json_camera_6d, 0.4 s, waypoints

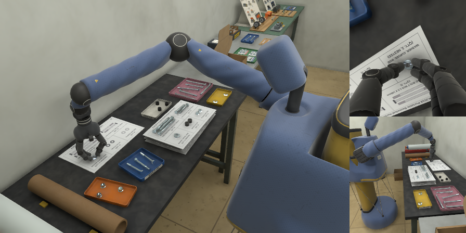R -376 172 1305, 4 83 56, -90 27 -34, 15, tips 0 -19 176, 15 17 178, -15 18 178. Base. Camera 881, -2 -83 -55
{"arm": {"position": [-0.376, 0.172, 1.305], "rotation": [0.433, 0.488, -0.758, -0.900, 0.273, -0.338], "gripper": 0.015, "thumb": [0.000, -0.019, 0.176], "index": [0.015, 0.017, 0.178], "middle": [-0.015, 0.018, 0.178]}, "base": [0.000, 0.000, 0.000]}

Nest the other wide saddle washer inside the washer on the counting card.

{"arm": {"position": [-0.364, 0.116, 1.280], "rotation": [0.554, 0.447, -0.702, -0.831, 0.338, -0.441], "gripper": 0.014, "thumb": [0.000, -0.019, 0.176], "index": [0.015, 0.017, 0.178], "middle": [-0.015, 0.017, 0.178]}, "base": [0.000, 0.000, 0.000]}
